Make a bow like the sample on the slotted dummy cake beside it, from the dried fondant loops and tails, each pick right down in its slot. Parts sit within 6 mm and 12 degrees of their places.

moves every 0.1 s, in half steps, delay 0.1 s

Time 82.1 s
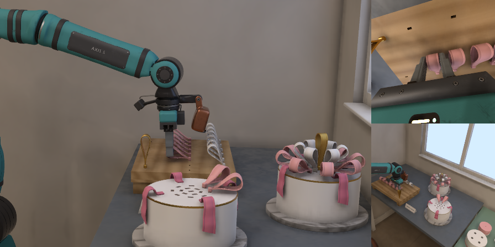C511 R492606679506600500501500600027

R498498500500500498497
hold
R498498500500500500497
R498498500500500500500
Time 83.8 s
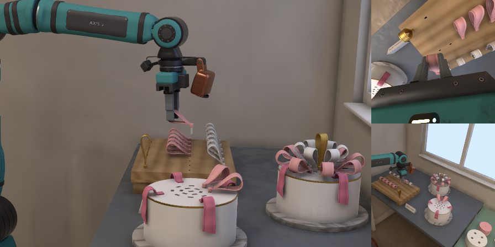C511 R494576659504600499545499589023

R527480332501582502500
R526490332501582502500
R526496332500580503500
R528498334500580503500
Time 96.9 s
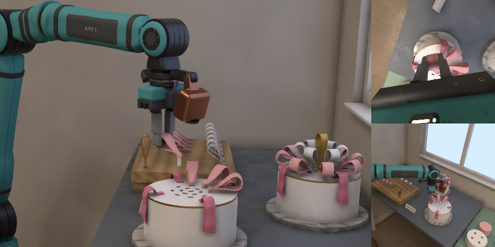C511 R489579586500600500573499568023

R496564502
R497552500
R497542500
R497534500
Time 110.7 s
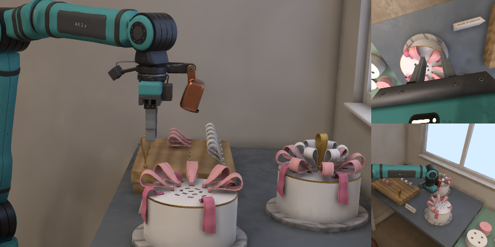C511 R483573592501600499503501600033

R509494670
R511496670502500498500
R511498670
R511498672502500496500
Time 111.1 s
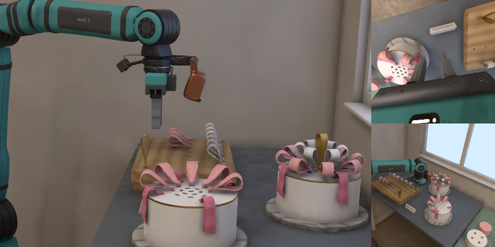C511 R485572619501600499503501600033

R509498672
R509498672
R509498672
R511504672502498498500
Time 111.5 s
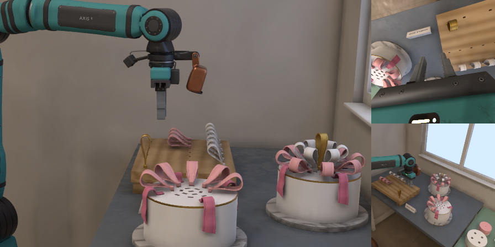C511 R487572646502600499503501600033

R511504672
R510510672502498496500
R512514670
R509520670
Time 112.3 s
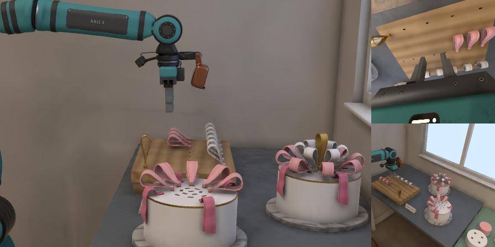C511 R491580700505600499502501600033

R508586614
R505586574502500498500
R503572542
R500548518
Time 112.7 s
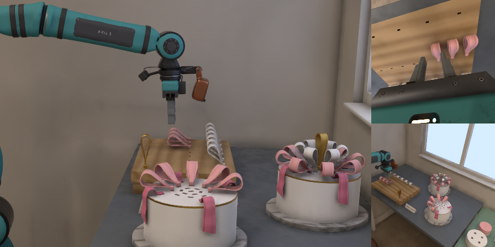C511 R492593715506600499502500600033

hold
hold
hold
hold
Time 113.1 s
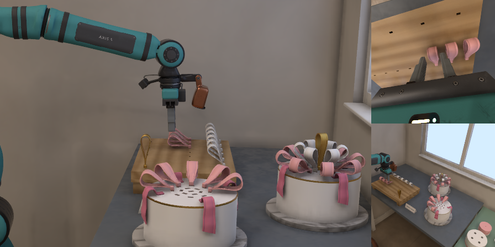C511 R492596716506600500502500600033

hold
hold
hold
R500498498
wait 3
R498498500
hold
R498502500
R498522500
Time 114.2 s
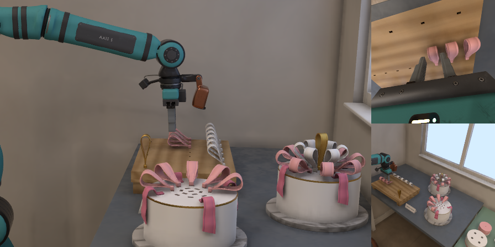C511 R492597716506600500502500600033

R498544500
R498556500
R498552500
R498534500
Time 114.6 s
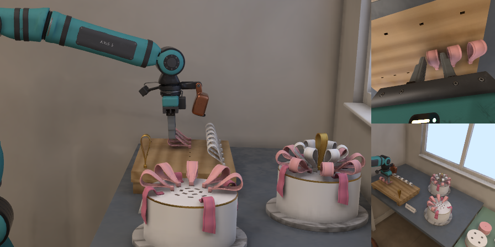C511 R492604716506600500502500600033

hold
hold
hold
hold
R498498500500500500497
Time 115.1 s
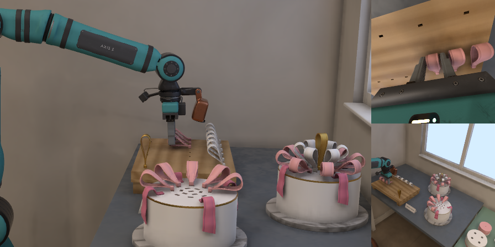C511 R492606716506600500502500600033

hold
R498498500500500500497
hold
R498496500500500498497
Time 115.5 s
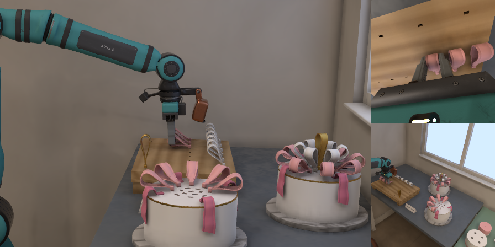C511 R492607716506600500502500600027

hold
R498498500500500500497
R498498500
R498486500500500500497
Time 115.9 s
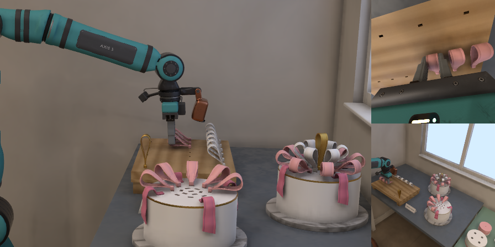C511 R492606716506600500502500600024

R496464500
R494436500500500500497
R492412500
R492396488500496500500
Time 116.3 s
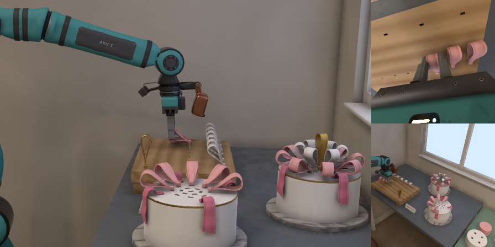C511 R492599716506600500502500600023

R493382466500490500497
R495386428500484500500
R494400388500480502500
R496426356500478502500
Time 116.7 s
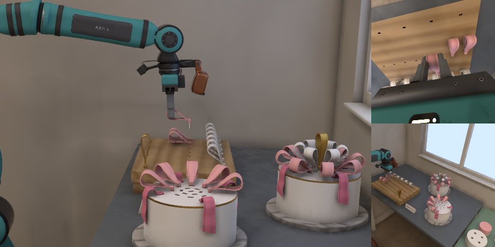C511 R491581707506600501495500600023

R495450337500478502500
R495470329498478502500
R494484326498478502500
R494492323498478502500
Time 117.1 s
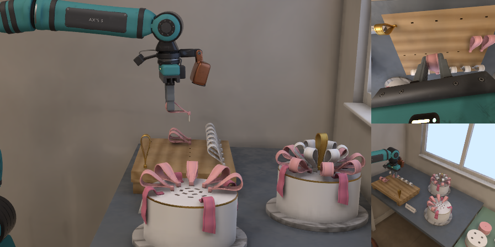C511 R491574677504600502481499598023

R495496322498478502500
R493498323498478502500
R494498323498478501500
R493500322498476501500
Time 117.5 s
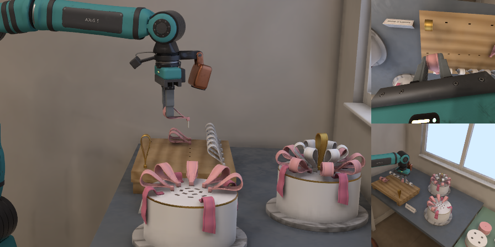C511 R490574652504600502470499595023

R494500322497476501500
R494500322497476501500
R495500324497478503500
R494500324497478503500
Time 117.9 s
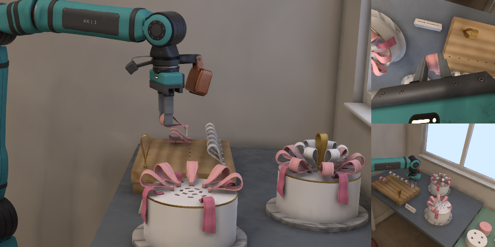C511 R489574624503600502458499591023

R495500324497478503500
R494500323497478501500
R495500323497478501500
R494500323497478501500
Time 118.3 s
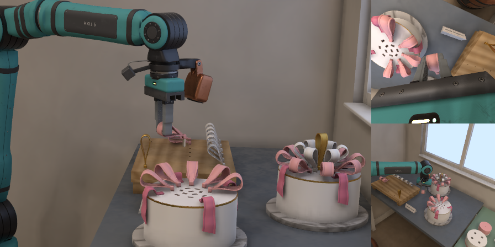C511 R489574592502600501446500584023

R495500323496476502500
R494500328496478502500
R494502336496478502500
R494506360497482500500
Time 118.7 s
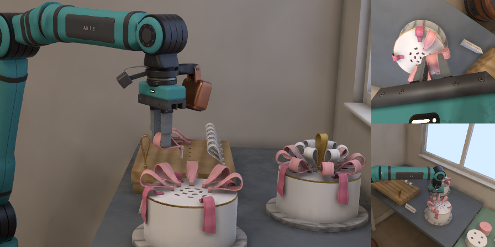C511 R489574568501600501437500578023

R494510393499486502500
R496510431499490502500
R498506463
hold
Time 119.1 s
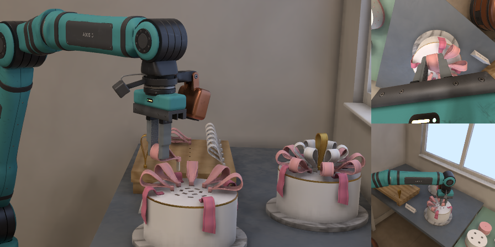C511 R488576553500600500432500573023

R497498497
hold
hold
hold
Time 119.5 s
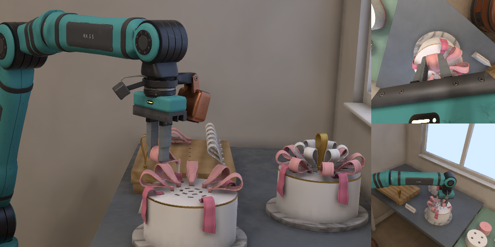C511 R488576553500600500432500573023

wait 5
R497496503
hold
hold
R496524502
R497550500
R497566500
R497562500
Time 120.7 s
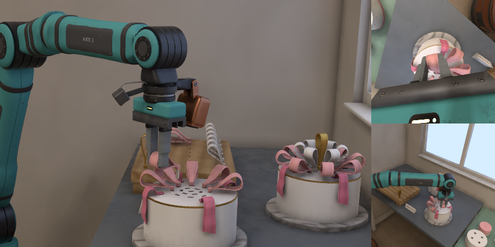C511 R488584553500600500432500573023

R497548503
R497538503
R499534501
R499530501
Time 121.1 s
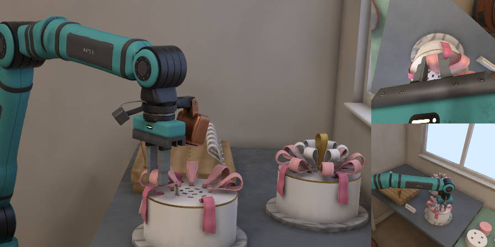C511 R488590553500600500432500573023

R497522500
hold
hold
hold
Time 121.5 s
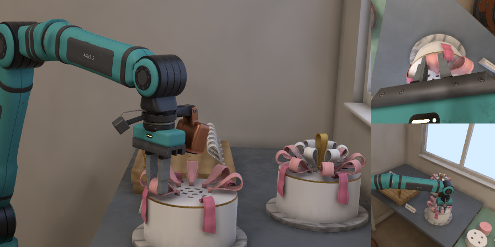C511 R488593553500600500432500573023

R499496501500500500510
hold
hold
hold
hold
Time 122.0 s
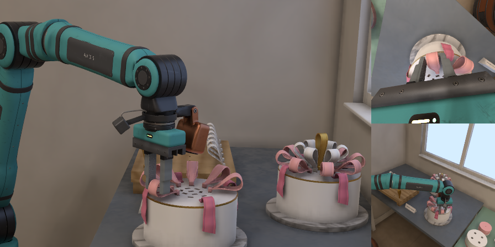C511 R488593553500600500432500573033

hold
R496474502
R497446503
R496410516500504497500
R497392535500508497500
R499400578501512499500
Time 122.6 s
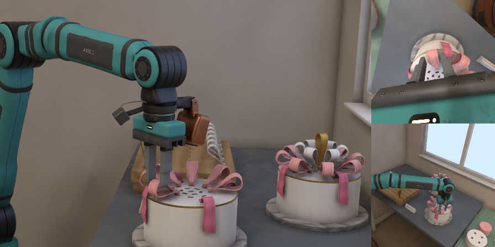C511 R488585554500600500432500574033

R500422619500516500500
R503452651500518500500
R502472666501520498500
R500486671501520498500
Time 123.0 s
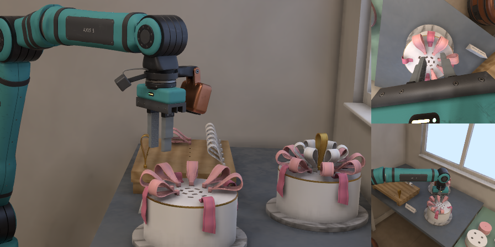C511 R489573572500600500439500579033

R502494671502520497500
R501496672501520498500
R500498673502520497500
R501498673503520499500
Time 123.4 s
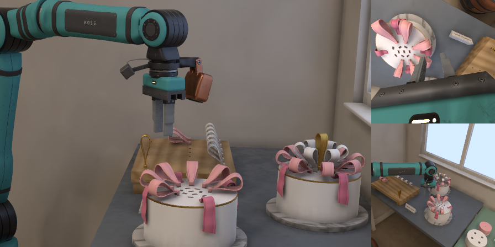C511 R489572603501600500449501586033

R501498672504520498500
R502496672503520499500
R502496672501520498500
R502496672501520498500
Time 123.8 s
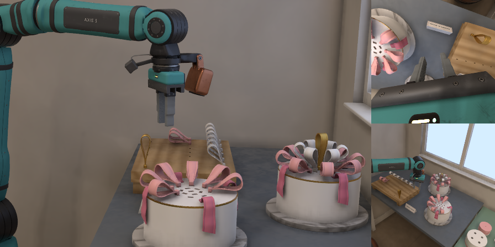C511 R490572627502600501458500591033

R503498672502520496500
R501502671503520497500
R501502672503520497500
R502506672503520499500
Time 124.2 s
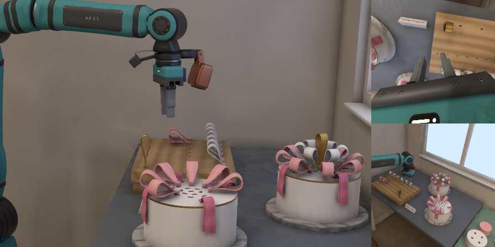C511 R490572658503600500470500595033

R502506673501518498500
R503512673501518498500
R502516672502520499500
R502522671503520497500
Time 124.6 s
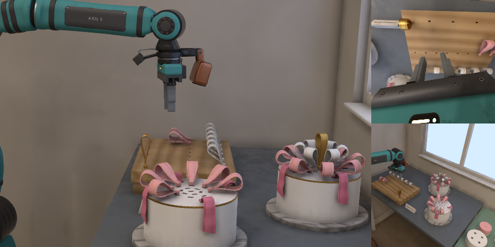C511 R491574682504600500479501598033

R503530670503520496500
R504540667503520496500
R504552660502520498500
R504570641502518498500
